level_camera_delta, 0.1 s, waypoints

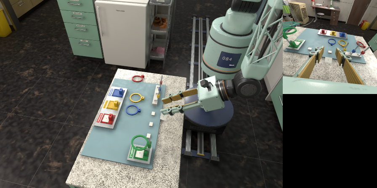R 118 692 578, -83 54 14, 17 1 99, 55. Base. Camera 788, 0 73 69, 100 0 0

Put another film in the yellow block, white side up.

R509508497500499499500 B500500500
